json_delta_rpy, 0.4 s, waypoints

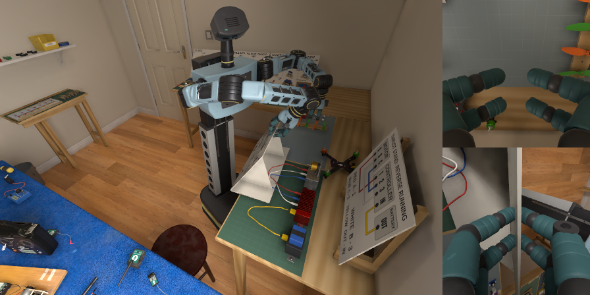R 371 5 251, -50 -26 -83, -73 -38 56, 0, tips 19 -6 130, 19 6 130, -19 6 130, -19 -6 130. L 344 378 152, 0 -1 -100, -43 90 -1, 19, tips 19 18 109, 19 -18 109, -19 -18 109, -19 18 109. Base. Camera 888 -617 800, -66 42 -62, 59 80 -8

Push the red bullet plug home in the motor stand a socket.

{"right": {"position": {"x": 0.0, "y": 0.3, "z": 1.0}, "rotation": {"roll": -0.1, "pitch": 0.1, "yaw": 0.0}, "thumb": {"thumb_x": 0.3, "thumb_y": 27.0, "thumb_z": -18.0}, "index": {"index_x": 0.0, "index_y": -42.0, "index_z": -44.0}, "middle": {"middle_x": 0.0, "middle_y": -40.9, "middle_z": -40.0}, "ring": {"ring_x": 0.0, "ring_y": 38.1, "ring_z": -32.0}}, "left": {"position": {"x": -1.3, "y": 4.6, "z": -0.3}, "rotation": {"roll": 0.4, "pitch": -0.1, "yaw": 0.0}, "thumb": {"thumb_x": 0.0, "thumb_y": -0.3, "thumb_z": -0.1}, "index": {"index_x": 0.0, "index_y": 0.3, "index_z": -0.2}, "middle": {"middle_x": 0.0, "middle_y": -0.6, "middle_z": -0.3}, "ring": {"ring_x": 0.0, "ring_y": -0.1, "ring_z": 0.1}}, "base": {"forward": 0.2, "left": 0.1, "turn_left": 0.0}}
